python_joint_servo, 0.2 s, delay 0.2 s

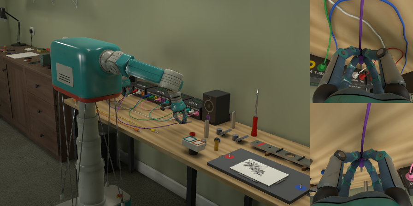R joints 34 79 -59 121 54 -70 45, 372 -407 812, 20 -13 -97, 96 22 17, 12, tips 0 -11 122, 11 0 122, 0 15 123, -14 0 123. L joints 61 42 -75 116 55 -93 76, 393 172 834, 20 15 -97, -97 19 -17, 12, tips 0 10 122, 11 0 123, 0 -15 124, -13 0 124. Torso joints 455. Base. Camera -1074 -1942 1611, 60 74 -31, 78 -63 0
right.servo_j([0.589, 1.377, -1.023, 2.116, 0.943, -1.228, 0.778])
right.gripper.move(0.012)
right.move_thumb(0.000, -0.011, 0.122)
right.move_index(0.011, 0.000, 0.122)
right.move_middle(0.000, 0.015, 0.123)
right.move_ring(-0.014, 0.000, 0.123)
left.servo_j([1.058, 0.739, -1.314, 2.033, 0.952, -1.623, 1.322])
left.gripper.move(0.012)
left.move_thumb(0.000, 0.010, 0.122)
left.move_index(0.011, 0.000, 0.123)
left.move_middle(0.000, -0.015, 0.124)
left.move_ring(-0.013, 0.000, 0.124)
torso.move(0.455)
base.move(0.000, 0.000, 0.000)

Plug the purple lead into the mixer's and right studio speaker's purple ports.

right.servo_j([0.708, 1.306, -1.064, 1.866, 1.079, -1.097, 0.219])
right.gripper.move(0.000)
right.move_thumb(0.000, -0.003, 0.117)
right.move_index(-0.001, 0.000, 0.114)
right.move_middle(0.000, -0.001, 0.114)
right.move_ring(0.001, 0.000, 0.114)
left.servo_j([1.165, 0.475, -1.359, 1.714, 0.951, -1.501, 0.973])
left.gripper.move(0.000)
left.move_thumb(0.000, 0.000, 0.117)
left.move_index(-0.006, 0.000, 0.113)
left.move_middle(0.000, 0.005, 0.113)
left.move_ring(0.007, 0.000, 0.112)
